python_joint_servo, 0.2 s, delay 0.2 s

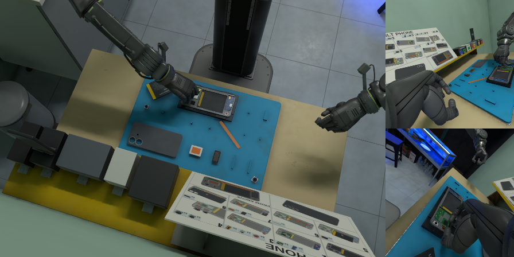R joints 100 44 -125 115 107 -27 -30, 415 -74 37, -3 2 -100, 11 99 1, 5, tips 14 27 91, 15 52 92, 5 36 62, -8 33 55, -18 33 50. L joints 99 95 -109 112 134 -40 -31, 433 323 144, -1 -50 -86, -86 44 -25, 5, tips 14 -27 91, 15 -52 91, 5 -37 62, -9 -34 55, -18 -33 50. Torso joints 766. Base. Camera 855 113 1068, -30 -12 -95, -28 96 -3
right.servo_j([1.753, 0.767, -2.182, 2.012, 1.863, -0.465, -0.517])
right.gripper.move(0.005)
right.move_thumb(0.014, 0.027, 0.091)
right.move_index(0.015, 0.052, 0.092)
right.move_middle(0.005, 0.036, 0.062)
right.move_ring(-0.008, 0.033, 0.055)
right.move_little(-0.018, 0.033, 0.050)
left.servo_j([1.722, 1.663, -1.899, 1.949, 2.347, -0.700, -0.540])
left.gripper.move(0.005)
left.move_thumb(0.014, -0.027, 0.091)
left.move_index(0.015, -0.052, 0.091)
left.move_middle(0.005, -0.037, 0.062)
left.move_ring(-0.009, -0.034, 0.055)
left.move_little(-0.018, -0.033, 0.050)
torso.move(0.766)
base.move(0.000, 0.000, 0.000)

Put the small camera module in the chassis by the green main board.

right.servo_j([1.807, 0.850, -2.201, 2.089, 1.509, -0.453, 0.012])
right.gripper.move(0.006)
right.move_thumb(0.014, 0.026, 0.091)
right.move_index(0.015, 0.053, 0.092)
right.move_little(-0.017, 0.033, 0.050)
left.servo_j([1.722, 1.663, -1.899, 1.950, 2.346, -0.700, -0.539])
left.move_thumb(0.014, -0.027, 0.090)
left.move_ring(-0.009, -0.034, 0.056)
